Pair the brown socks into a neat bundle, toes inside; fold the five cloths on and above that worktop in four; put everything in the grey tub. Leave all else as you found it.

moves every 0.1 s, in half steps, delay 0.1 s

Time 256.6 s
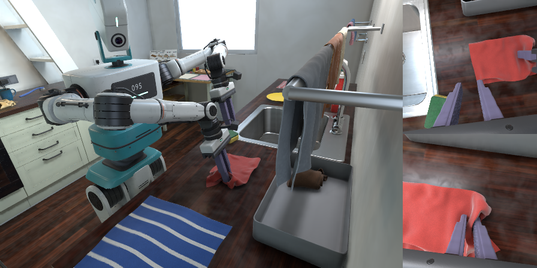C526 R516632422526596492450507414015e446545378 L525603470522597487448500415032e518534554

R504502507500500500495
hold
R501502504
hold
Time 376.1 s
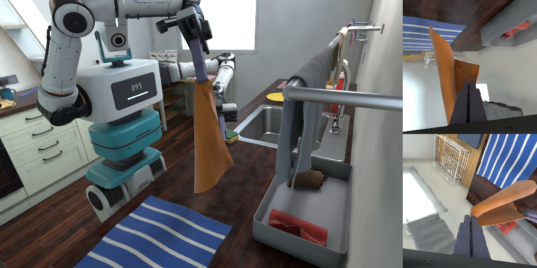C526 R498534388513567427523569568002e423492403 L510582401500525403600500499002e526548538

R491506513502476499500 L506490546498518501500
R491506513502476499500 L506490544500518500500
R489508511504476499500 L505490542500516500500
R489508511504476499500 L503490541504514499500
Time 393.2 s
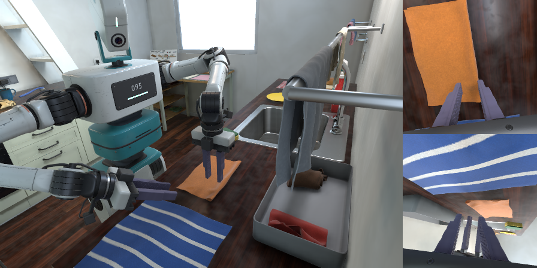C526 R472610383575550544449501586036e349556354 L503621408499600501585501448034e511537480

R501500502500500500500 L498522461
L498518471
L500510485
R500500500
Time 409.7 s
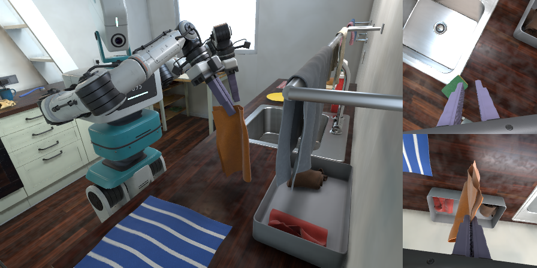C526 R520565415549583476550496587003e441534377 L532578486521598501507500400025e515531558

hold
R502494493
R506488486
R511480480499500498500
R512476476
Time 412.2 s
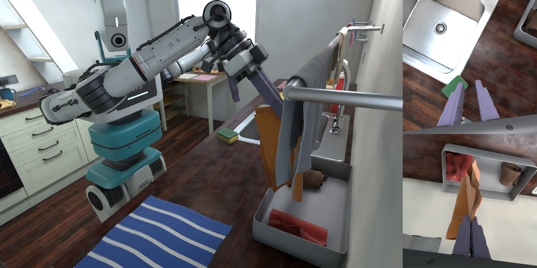C526 R547553376557578476547492588003e442533377 L532578486521598501507500400025e515531558

R524506475502498499500
R520510474502498501500
R514520475503500503500
R511528478503500503500
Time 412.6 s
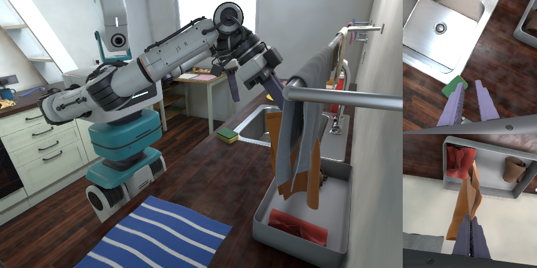C526 R552555370557579478546492588003e445533382 L532578486521598501507500400025e515531558

R509534479503500503500
R505536480505500503500
R502532485
R499522490502500501500
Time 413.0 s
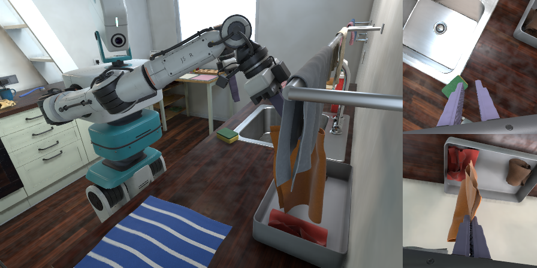C526 R554563366555581481546490588003e447535384 L532578486521598501507500400025e515531558

R498512494
R499504498501500502500
R500500500
hold
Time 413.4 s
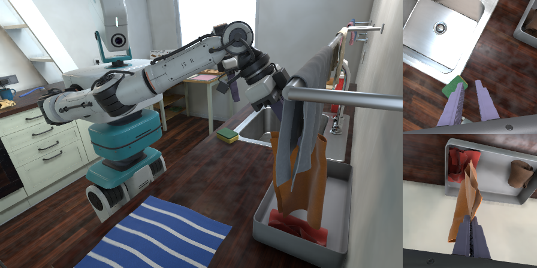C526 R554565365554582481546490588003e447537383 L532578486521598501507500400025e515531558

hold
hold
hold
hold
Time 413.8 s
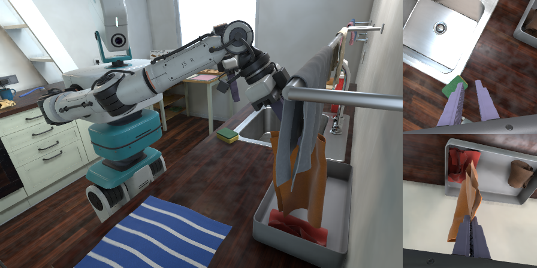C526 R554565365554582481546490588003e447537384 L532578486521598501507500400025e515531558

hold
R501506502
R503512503
R504518505
R507520509501500502500
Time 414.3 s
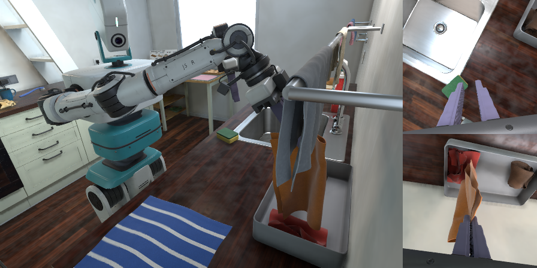C526 R554567366554582481546490588003e447538383 L532578486521598501507500400025e515531558

R507520511
R508522514502500501500
R510520514
R511518516502500499500
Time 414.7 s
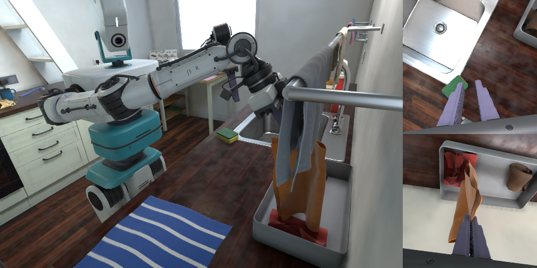C526 R556572368553583482546490588003e449540385 L532578486521598501507500400025e515531558

R512516520502498499500
R512514522501498498500
R515514523503498497500
R514514521
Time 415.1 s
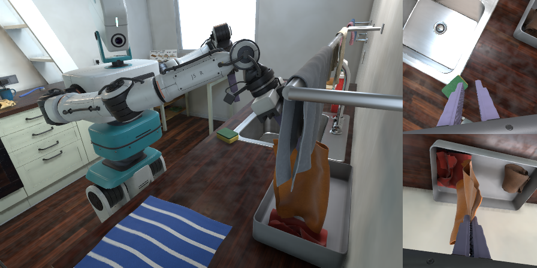C526 R558575372554583483545489588003e450542386 L532578486521598501507500400025e515531558

R515514523
R515514523502500499500
R514514521502498499500
R514514521501498498500
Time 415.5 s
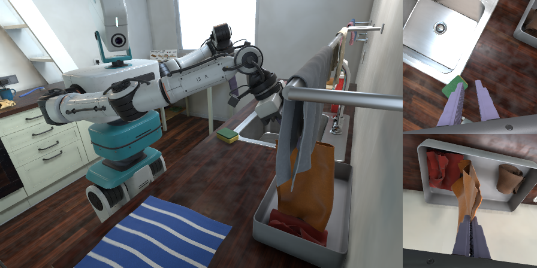C526 R561578378554583485544487589003e452543390 L532578486521598501507500400025e515531558

R512514522
R512514522502498499500
R514516521504498499500
R514516519
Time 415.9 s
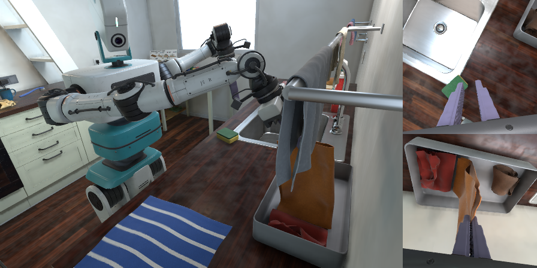C526 R564582382555582487543485589003e454544393 L532578486521598501507500400025e515531558

R512516520501500498500
R511516518501498498500
R511518518501498498500
R512520520
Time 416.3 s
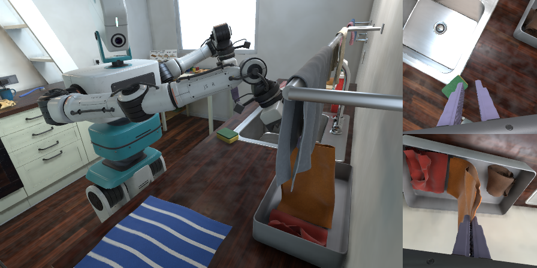C526 R567585386556582489542483589003e455546396 L532578486521598501507500400025e515531558

R512520520501498498500
R511518518
R510518514
R510518514501500498500
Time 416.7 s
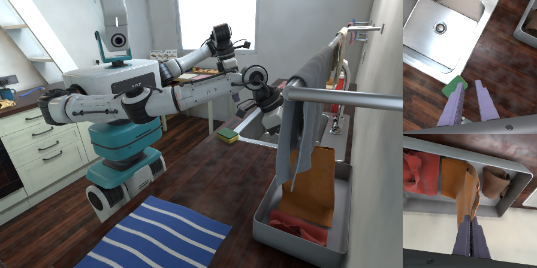C526 R569590390557581490541482590003e456549398 L532578486521598501507500400025e515531558

R507514511
R504510505
R503504503
hold
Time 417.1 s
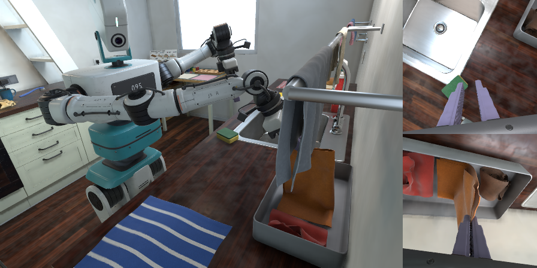C526 R571593392558581490541482589003e457550400 L532578486521598501507500400025e515531558

hold
hold
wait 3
R503504503501498498500
R505510505503496497500e498504492
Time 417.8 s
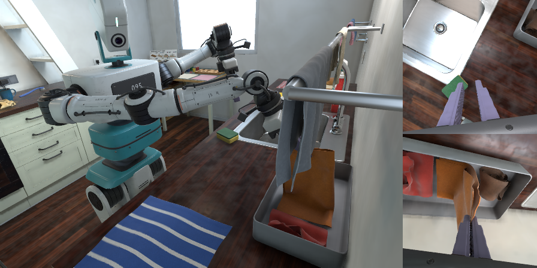C526 R571593393558581490541482589003e457550400 L532578486521598501507500400025e515531558

R508516506503496497500e496506495
R510516508505496495500e498512492
R511520511506494492500e497518490
R513524511506494492500e498520492 Le498498501
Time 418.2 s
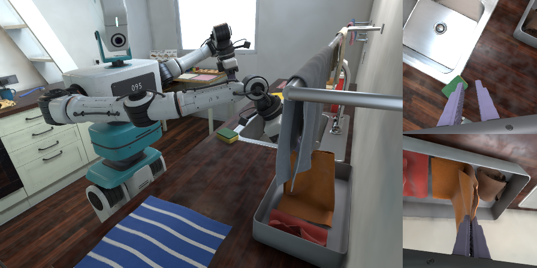C526 R572595394561579494537478590003e457552399 L532578486521598501507500400025e515531558

R515522510506494492500
R513522511506494492500
R513528509505494495500
R515526508505494495500
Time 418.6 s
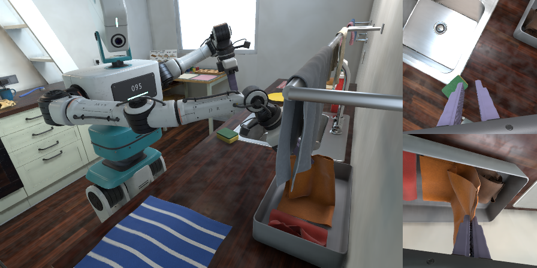C526 R575601396565576500532472591003e457556397 L532578487521598501507500400025e515531558

R513526509505496495500
R509522502505498495500
R503520495
R496516485501502498500
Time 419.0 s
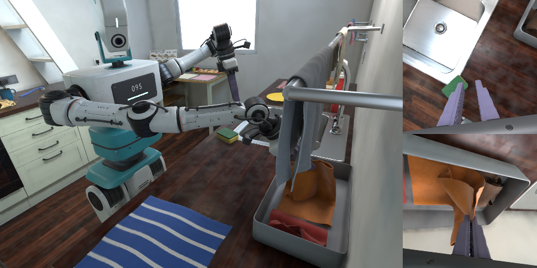C526 R578606398568573505528468591003e457560400 L532578487521598501507500400025e515531558

R492514477501504498500
R488516472502504499500
R489516474502504499500
R489516476502504499500
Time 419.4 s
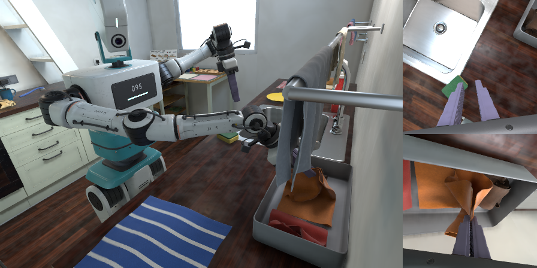C526 R577610393569572504529467590003e455563394 L532578486521598501507500400025e515531558

R490516478502504501500
R490516478
R490518480500504500500
R490520480502504499500
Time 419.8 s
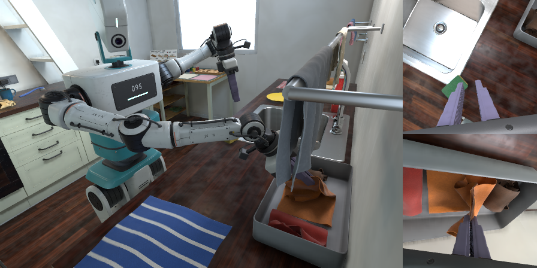C526 R574613388569572503532466588003e453566390 L532578486521598501507500400025e515531558

R489520482502504499500
R490520480502504499500
R491520482502504501500
R491520482502504501500
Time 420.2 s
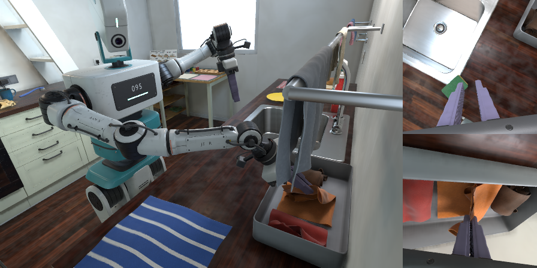C526 R572618384569572502535465587003e450569386 L532578486521598501507500400025e515531558

R491520484500504500500
R489522484499504498500
R490522486502504499500
R492520488502504499500
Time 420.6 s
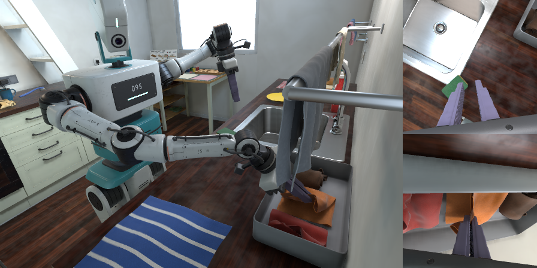C526 R570622380569572500537464586003e448572384 L532578486521598501507500400025e515531558

R495514491
R494512493
hold
hold
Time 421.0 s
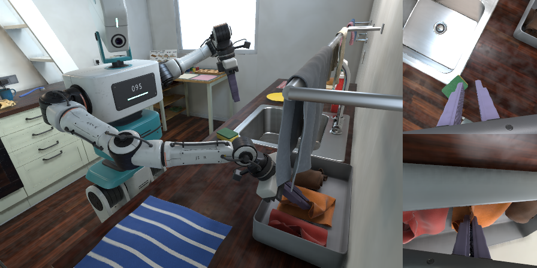C526 R569626378569572499539464585003e447574382 L532578486521598501507500400025e515531558

hold
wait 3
R500500500500502500510
hold
hold
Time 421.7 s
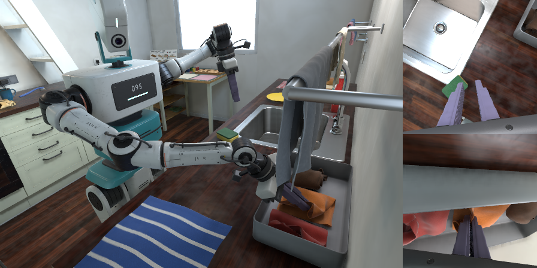C526 R568626378569572499539464584003e447574382 L532578486521598501507500400025e515531558

hold
hold
hold
R502498501500498500507
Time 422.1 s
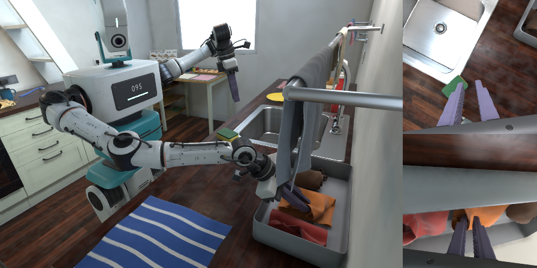C526 R568626378569572499539464584013e447574382 L532578486521598501507500400025e515531558

R504494505
R506492507496500499507
R505494505493500498500
R510496497491500496504
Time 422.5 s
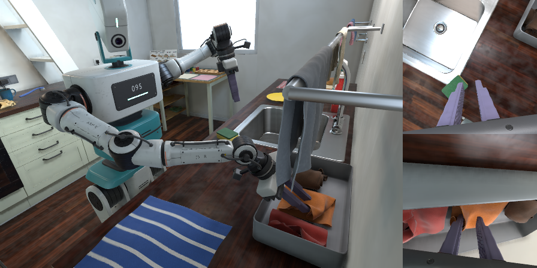C526 R569625379570572498539465585027e447574383 L532578486521598501507500400025e515531558

R515498488486500495500
R518498483484500496500
R517498479484500496500
R514498477486502494500
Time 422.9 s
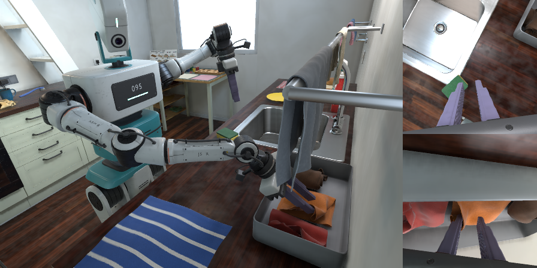C526 R572625377572569492538472588031e449573385 L532578486521598501507500400025e515531558

R513500480486502495500
R513500480489502497500
R511498478488500495500
R508498477488500495500
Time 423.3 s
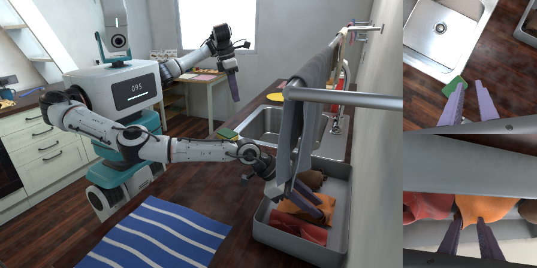C526 R575624372574566484538479590031e451572389 L532578486521598501507500400025e515531558

R505498474491502496500
R504496476491500496500
R502496479491500496500
R499496482
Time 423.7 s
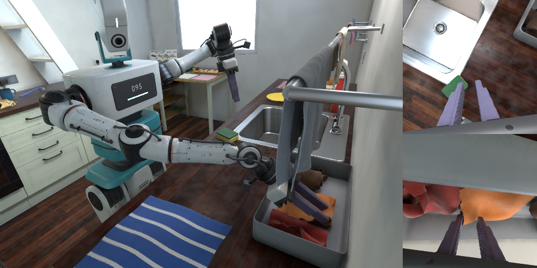C526 R577624367576562479537485592031e451573390 L532578486521598501507500400025e515531558

R494494485498502501500
R490488488
R489484489501502502500
R489480491501502502500
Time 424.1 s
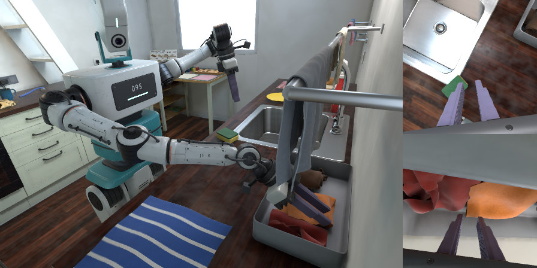C526 R575622363576561477538488592031e450572387 L532578486521598501507500400025e515531558

R490480492499502502500
R490480494
R490478494501502504500e494480487
R491478498
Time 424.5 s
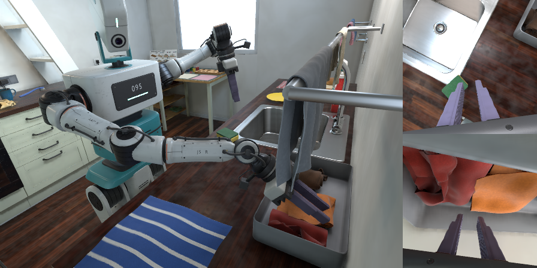C526 R573618361575562475539489591031e448571383 L532578486521598501507500400025e515531558

R492480502501500504500
R493484504501500504500
R493482506503500503500
R493484506503500503500 L500500500
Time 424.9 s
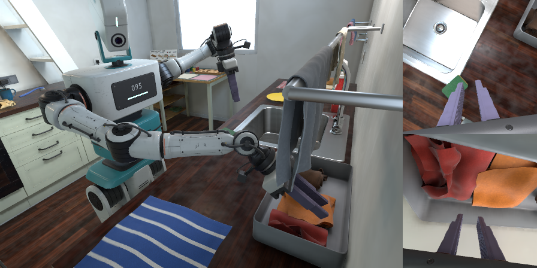C526 R572614361573564475540489591031e447567381 L532578486521598501507500400025e515531558

R493484506503500503500
R491484507504500505500
R491482507
R494482508501500504500
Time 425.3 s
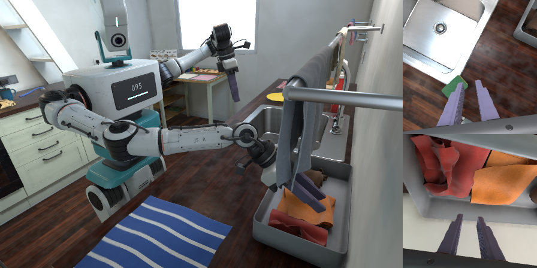C526 R570610363571567477541488591031e447565379 L532578486521598501507500400025e515531558

R494484508502500506500
R493484512503500503500
R493482512503500503500
R494482514503500503500
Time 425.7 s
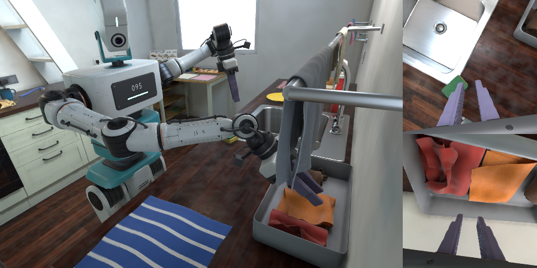C526 R568606365569569478541488590031e446562379 L532578486521598501507500400025e515531558

R494484516503500503500
R494486516502500506500
R496484516
R497486513503500503500
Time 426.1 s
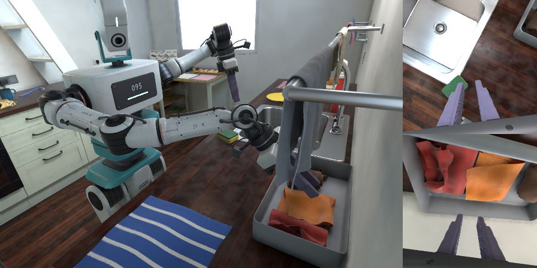C526 R567602368567572479541488590031e447560379 L532578486521598501507500400025e515531558

R496490509
R498496507
hold
hold
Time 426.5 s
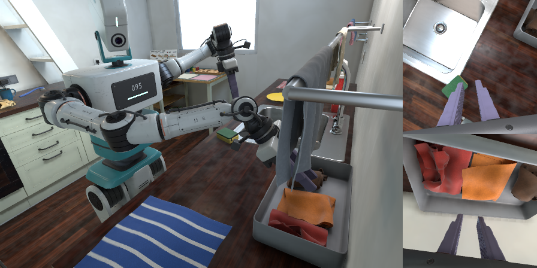C526 R566600371566573480542487590031e447559379 L532578486521598501507500400025e515531558

R491498498501500504500
R479494493502500506500
R465490487504500507500
R456488485507502511500
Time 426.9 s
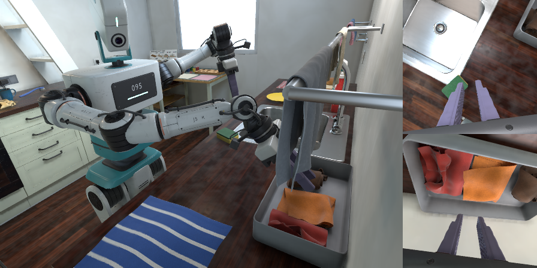C526 R564599370564574480542488590031e446558378 L532578486521598501507500400025e515531558

R454486484506502513500
R454488484506500513500
R452488484508500514500
R452488482506502515500
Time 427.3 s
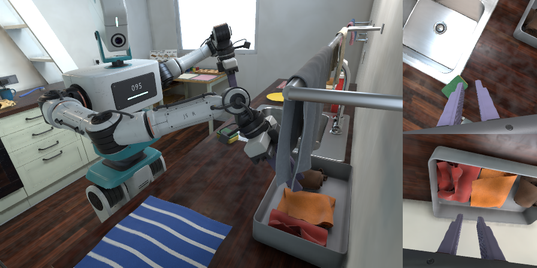C526 R554596366557580483544487589031e442556372 L532578486521598501507500400025e515531558

R452488484506502513500
R455488486506500513500
R465490487505500511500
R476494490
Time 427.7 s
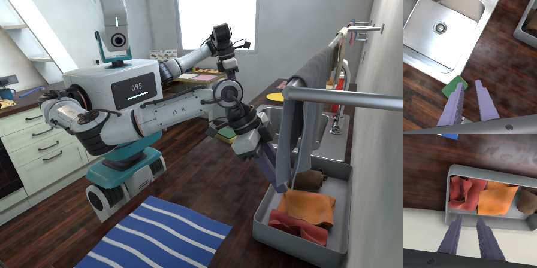C526 R543594363549586487546488588031e438553368 L532578486521598501507500400025e515531558

R488498495503500503500
R496500499
hold
hold
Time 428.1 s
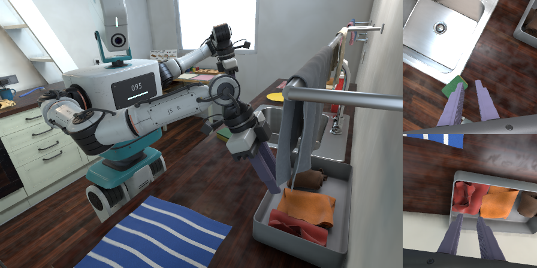C526 R540593361546588489546487588031e437553367 L532578486521598501507500400025e515531558

R498500499e497490497 L503500495498494501500
R495498497e495494495 L503500489496488501500
R491498496e492500492 L506502484494482500500
R489500497 L507502481492478500503
